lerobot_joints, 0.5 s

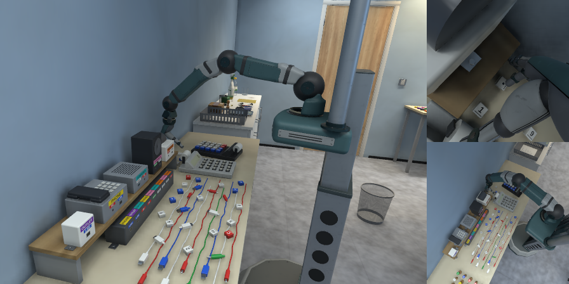R joints -3 72 61 44 -11, 660 36 884, -53 -14 -84, 81 20 -55, 96, tips 26 -10 124, 25 139 102, 4 113 124. Torso joints 776. Base. Camera -61 1110 1373, 40 -86 -32, -90 -43 5
{"j1.pos": -2.7, "j2.pos": 71.6, "j3.pos": 60.6, "j4.pos": 44.1, "j5.pos": -11.5, "grip.pos": 100, "thumb_x.pos": 25.8, "thumb_y.pos": -10.1, "thumb_z.pos": 123.6, "index_x.pos": 25.4, "index_y.pos": 139.5, "index_z.pos": 101.7, "middle_x.pos": 4.4, "middle_y.pos": 113.1, "middle_z.pos": 124.1, "t1.pos": 776.0, "forward.pos": 0.0, "left.pos": 0.0, "turn_left.pos": 0.0}

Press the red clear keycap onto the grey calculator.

{"j1.pos": -2.6, "j2.pos": 74.0, "j3.pos": 58.7, "j4.pos": 43.4, "j5.pos": -11.6, "grip.pos": 100, "thumb_x.pos": 24.9, "thumb_y.pos": -10.4, "thumb_z.pos": 123.8, "index_x.pos": 26.2, "index_y.pos": 139.3, "index_z.pos": 101.9, "middle_x.pos": 4.5, "middle_y.pos": 113.2, "middle_z.pos": 124.0, "t1.pos": 776.0, "forward.pos": 0.0, "left.pos": 0.0, "turn_left.pos": 0.0}
